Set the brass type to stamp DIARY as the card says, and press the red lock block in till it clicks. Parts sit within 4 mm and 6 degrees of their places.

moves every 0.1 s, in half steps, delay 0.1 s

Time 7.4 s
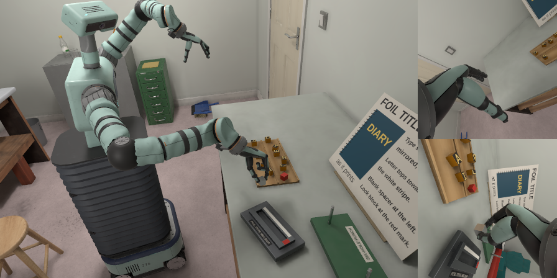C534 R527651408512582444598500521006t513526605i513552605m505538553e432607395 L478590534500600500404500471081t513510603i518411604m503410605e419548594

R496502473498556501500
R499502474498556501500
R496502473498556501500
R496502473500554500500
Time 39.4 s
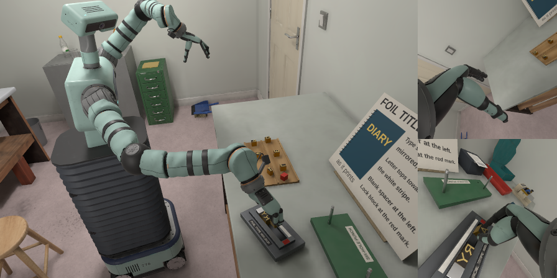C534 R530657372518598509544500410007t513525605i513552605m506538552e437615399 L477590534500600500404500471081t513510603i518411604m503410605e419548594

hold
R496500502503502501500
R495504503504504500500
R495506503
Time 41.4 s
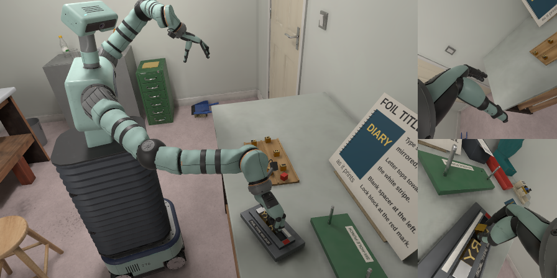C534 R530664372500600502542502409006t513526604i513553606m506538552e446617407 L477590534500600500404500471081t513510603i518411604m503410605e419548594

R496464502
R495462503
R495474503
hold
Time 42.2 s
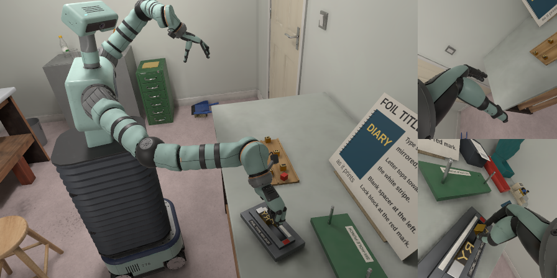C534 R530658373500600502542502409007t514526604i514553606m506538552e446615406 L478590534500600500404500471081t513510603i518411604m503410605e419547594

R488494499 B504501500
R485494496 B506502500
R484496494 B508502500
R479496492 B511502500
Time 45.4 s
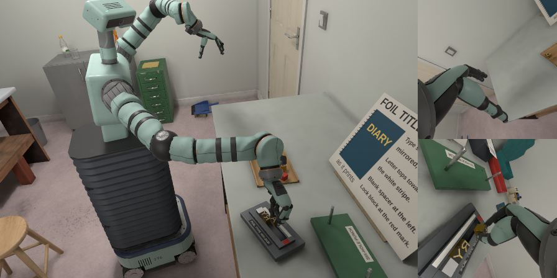C534 R531657373474596487544500410007t514526604i514553606m506538552e456613410 L493590543500600500404500471081t513510603i518411604m503410605e434548602

R497504504494498510500
R497502504495498504500
R496498502
hold
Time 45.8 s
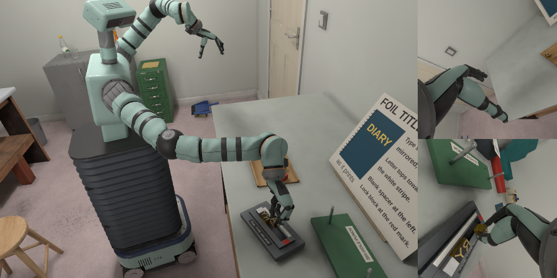C534 R531658373467593482546499411007t514526604i514553606m506538552e460614413 L493590543500600500404500471081t513510603i518411604m503410605e434547602

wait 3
R496496502
R497498504
R497502504498500501500
R496506502
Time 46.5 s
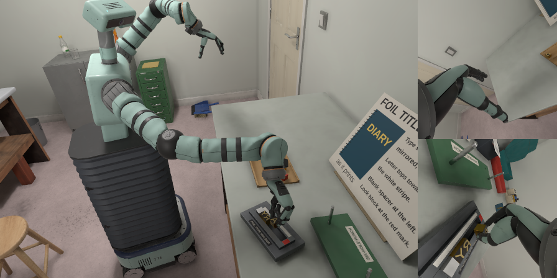C534 R531658373468593482546499411007t514526604i514553606m506538552e460614413 L493590543500600500404500471081t513510603i518411604m503410605e434547602

R497506504
R497506504
R496506502
R494506501
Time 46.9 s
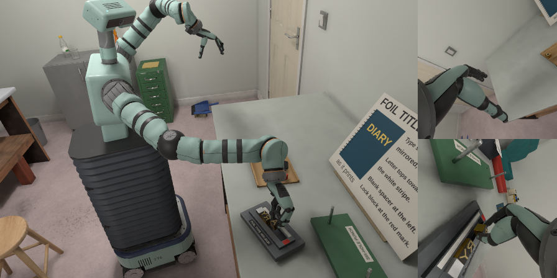C534 R531661373467593482546498411007t514526604i514553606m506538552e461615414 L493590543500600500404500471081t513510603i518411604m503410605e434547602

R494502501499500503500
R494498501497500508500
R496502502493500517500
R503506505489500523500
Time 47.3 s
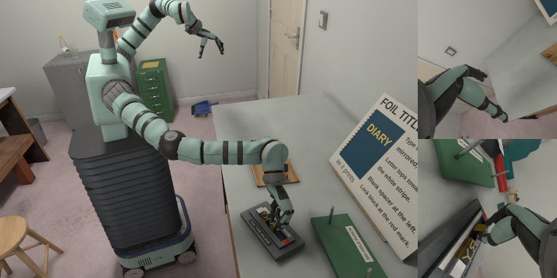C534 R531662373464591481546499411007t514526604i514553606m506538552e461616415 L493590543500600500404500471081t513510603i518411604m503410605e434547602

R503506507491500518500
R499504507493500508500
hold
R495496503
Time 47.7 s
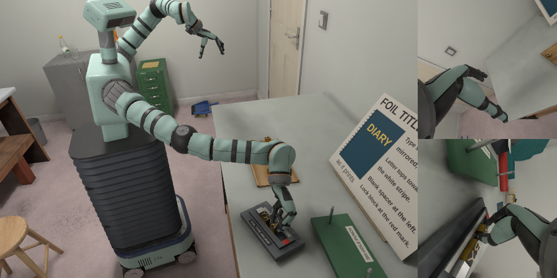C534 R531665373453585475545499411007t514526604i514553606m506538552e468617423 L493590543500600500404500471081t513510603i518411604m503410605e434547602

hold
hold
hold
hold
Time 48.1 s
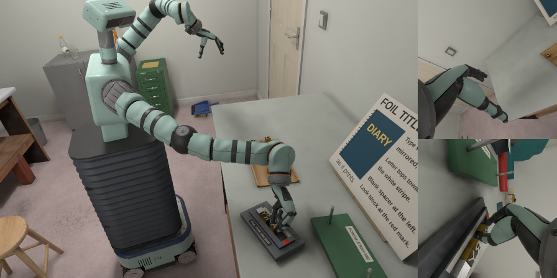C534 R531665373453585475545499411007t514526604i514553606m506538552e469617423 L493590543500600500404500471081t513510603i518411604m503410605e434547602

hold
R493496503
hold
hold
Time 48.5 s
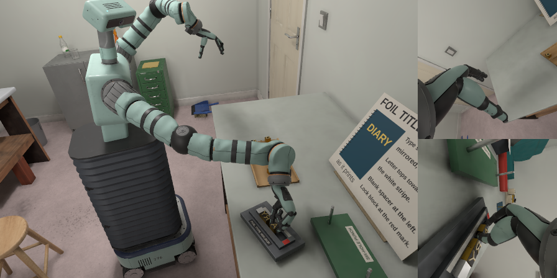C534 R531665373453585475546498411007t514526604i514553606m506538552e468618423 L493590543500600500404500471081t513510603i518411604m503410605e434547602

Rt500507498i501491497
Rt500503499i500496499
Rt500499500i500501500
Ri500501500
R495496504t500498500i500501500
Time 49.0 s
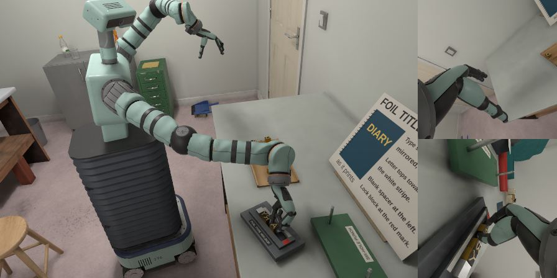C534 R531665373453585475545499411008t514526604i513554606m506538552e468618423 L493590543500600500404500471081t513510603i518411604m503410605e434547602

Rt500497500i500501500
Rt500493500i500504499
Rt500491500i500505499m500499504
Rt499490501m500498506
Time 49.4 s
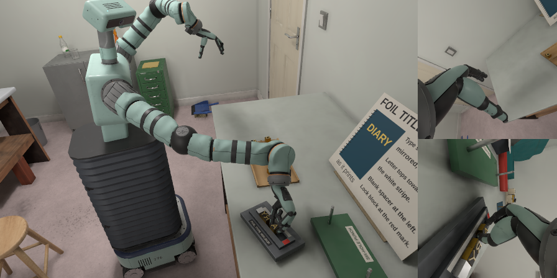C534 R531665373453585475545499411009t514526604i513557606m506538552e468618423 L493590543500600500404500471081t513510603i518411604m503410605e434547602

Rt499489501i500501500m500499506
Rt499488501m500500505
Rt499487501m500501504
R495496504
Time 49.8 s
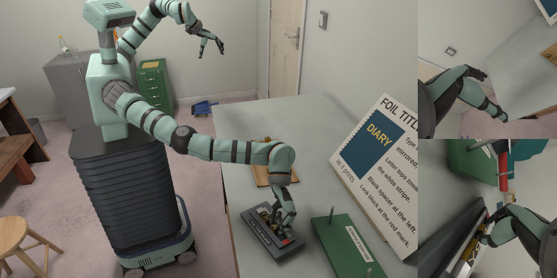C534 R531665373453585475545499411011t513524603i513560605m506536559e468617423 L493590542500600500404500471081t513510603i518411604m503410605e434547602

Rt499486502m500500502
R494494507t500486502
R494482507t500486502
R494466510t500484501i499501500
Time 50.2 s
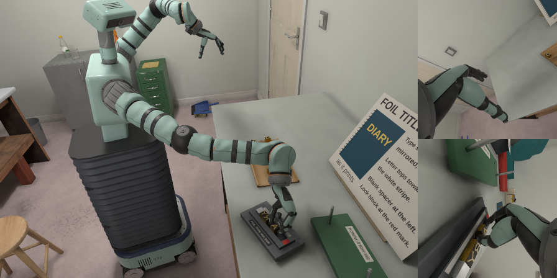C534 R531664373453585475545499411013t512522604i513559605m506536562e468617423 L493590542500600500404500471081t513510603i518411604m503410605e434547603

R497452530503500496500t500485500
R502442559506500493500
R505452586506502488500t502485500
R506470601507504486500t504486501
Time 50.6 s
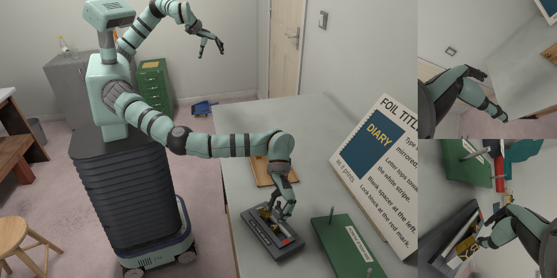C534 R532655379455586476546499411017t509518604i512560605m506536562e466615419 L493590542500600500404500471081t513510603i518411604m503410605e434547603

R507484607509504487500t506488501e502516508
R508486605509504487500t502504500e510514515
R508490605508504485500t500511500
R508496605508504485500t499512500
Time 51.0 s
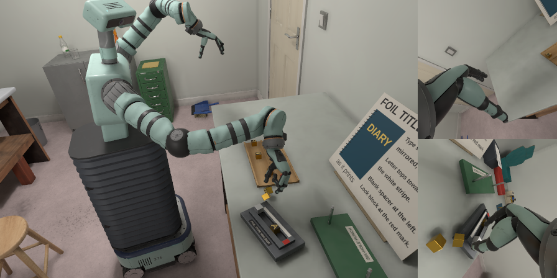C534 R535651402465592482544499410030t513506605i512560605m506536562e465619420 L493590543500600500404500471081t513510603i518411604m503410605e434548602

R509504607509504487500
R509508607509502487500e521508530
R507520599507502488500e518490518
R505532584506502488500e517498521
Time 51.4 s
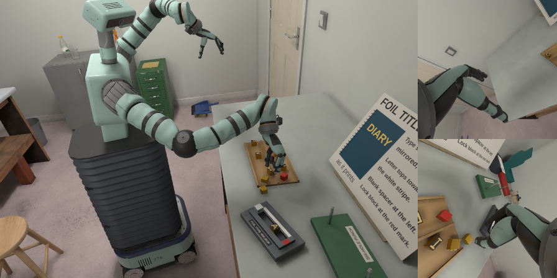C534 R538653425475596488542500409018t512517605i512560605m506536562e469623426 L493590543500600500404500471081t513510603i518411604m503410605e434547602

R502536556505502491500
R500536529
R499522512
R495506504502500499500
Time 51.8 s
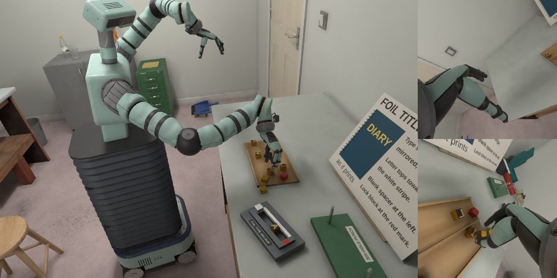C534 R539661437481598491541500409018t512518605i512560605m506536562e471625429 L493590543500600500404500471081t513510603i518411604m503410605e434547602

hold
hold
hold
hold
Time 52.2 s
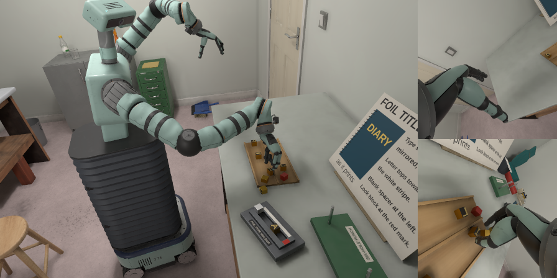C534 R539662438481598492541500409018t512518605i512560605m506536562e470625430 L493590543500600500404500471081t513510603i518411604m503410605e434547602

R498496501
hold
hold
R496506500
R496516500500502500500t500503500i500498500
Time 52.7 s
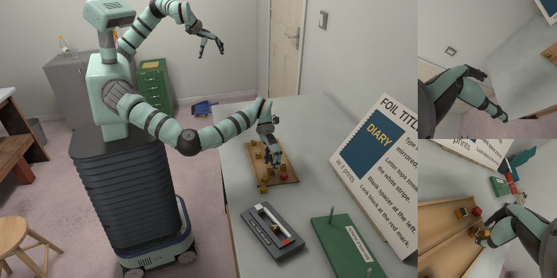C534 R539663438481598492541500409018t512518605i512560605m506536562e470625430 L493590543500600500404500471081t513510603i518411604m503410605e434547602

R497518499t501505499i501496500
R498518501t500503499i500498500
R496510502t500505500i500496500
R496502502i500496500
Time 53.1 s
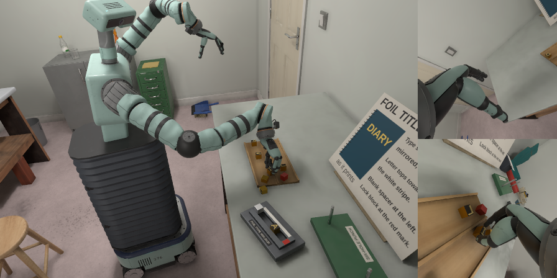C534 R539668437481598492540501408013t513521604i513558605m506536562e470627430 L493590543500600500404500471081t513510603i518411604m503410605e434547602

Ri500495500
Rt500500499i500499500
Rt500504499i500496499
Rt500508498i501493498m500500498
R496492502t501510497i502491497m500500497
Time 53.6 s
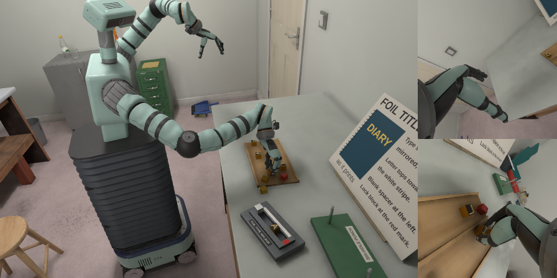C534 R539668437481598492540500408010t513523604i513555605m506536562e470627430 L493590543500600500404500471081t513510603i518411604m503410605e434547602

R496478502t501509498
R496462497500498500500t501509498i501491498m500500497
R495444485500488500500m500500497
R492430469500476500500
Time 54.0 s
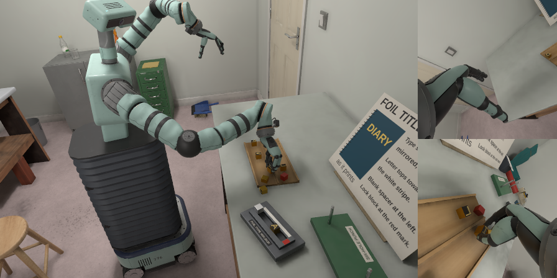C534 R539664437481598492540500408008t513525604i513554605m506536559e470626429 L493590543500600500404500471081t513510603i518411604m503410605e434547602

R489444448500464500500t501508498m500500497
R487464431500454500500
R488476424500450500500
R488482424500448500500i501492498m500500498
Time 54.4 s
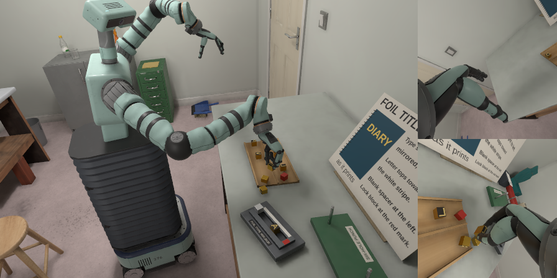C534 R538654426484598487563500422008t513525604i513554605m506537556e462620417 L493590543500600500404500471081t513510603i518411604m503410605e434547602

R489486426500446500500
R489488426500446500500
R489490426499448498500t500508498m500501499
R489494426499448498500
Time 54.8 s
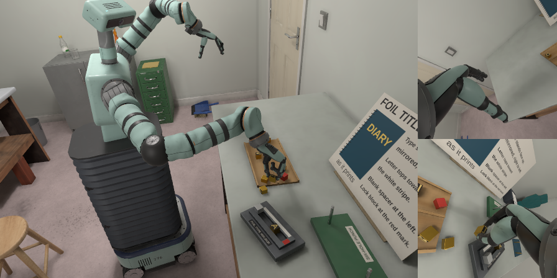C534 R536651408490598482589501454008t513525604i513554605m506537554e448613405 L493590543500600500404500471081t513510603i518411604m503410605e434547602

R489498426500448500500
R489502426500448500500
R488504424499448498500e482526495
R487506422499448498500
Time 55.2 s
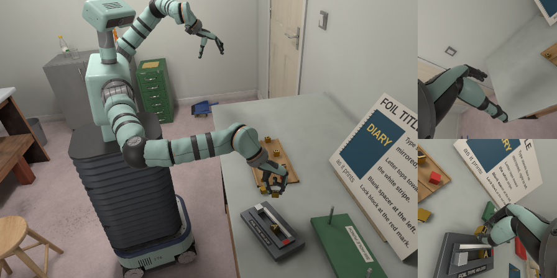C534 R535651391498598479600501492008t513525604i513554605m506537553e439610399 L493590543500600500404500471081t513510603i518411604m503410605e434548602

R487504422498448501500
R487502426499450498500
R489508443503458488500
R490514460506470480500
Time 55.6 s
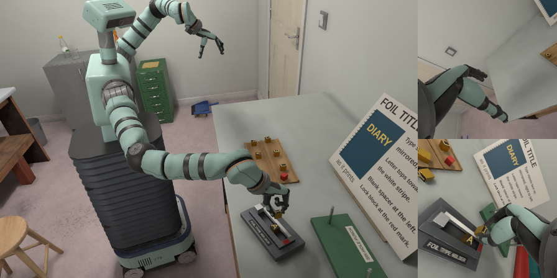C534 R533653374507598482595499531008t513525604i513554605m506537553e442616402 L493590543500600500404500471081t513510603i518411604m503410605e434548602

R491514480507484477500
R493512494506496480500
R496506500504500489500
hold
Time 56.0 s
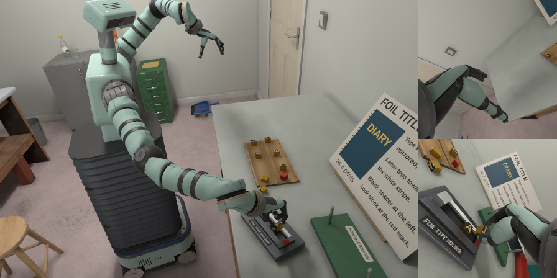C534 R532657368525596489588482543008t513525604i513554605m506537553e443621404 L493590543500600500404500471081t513510603i518411604m503410605e434548603

R497496504
hold
hold
R496498502501502497500
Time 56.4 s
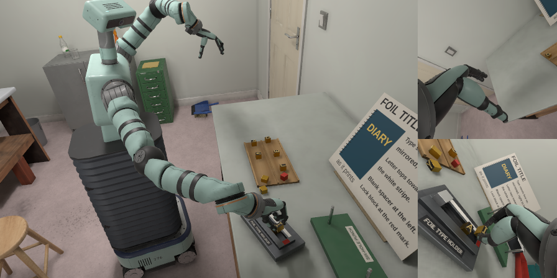C534 R532657368526596490588481543008t513525604i513554605m506537553e443621404 L493590543500600500404500471081t513510603i518411604m503410605e434548603

R497502504
R497504504502502499500
R496506502
R496506502
